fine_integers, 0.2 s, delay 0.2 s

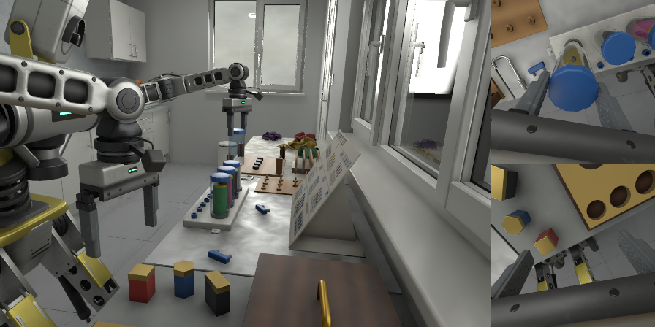R 361 -239 181, 0 0 -100, -30 -95 0, 110. L 414 482 242, 0 0 -100, -51 -86 0, 58. Base. Camera 616 -694 420, -14 96 -24, 99 15 3
36061,-23949,18069,-31039,4723,37,11000,41391,48156,24197,-30284,8223,-12,5829,0,0,0

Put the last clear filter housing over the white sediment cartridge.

36066,-23950,18063,-31040,4724,39,11000,41363,48177,18545,-30295,8226,-8,4835,0,-3,-3
